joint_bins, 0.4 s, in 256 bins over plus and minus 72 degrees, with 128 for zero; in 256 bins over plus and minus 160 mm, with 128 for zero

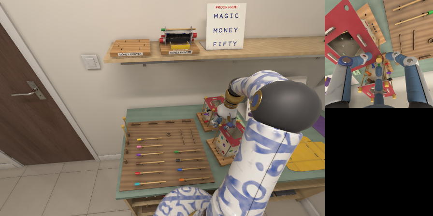R joints 29 22 9 101 -4 53 -64, 494 -174 996, 6 -2 -100, 70 72 3, 37, tips 0 -27 147, 23 13 146, -23 13 146. Torso joints 534. Base. Head -2 43. Camera 23 149 1564, 73 -2 -68, -3 -100 0

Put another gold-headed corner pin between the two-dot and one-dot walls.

122 122 132 132 128 130 128 79 128 128 128 128 128 128 128 128 128 128 128 128 128 128 128
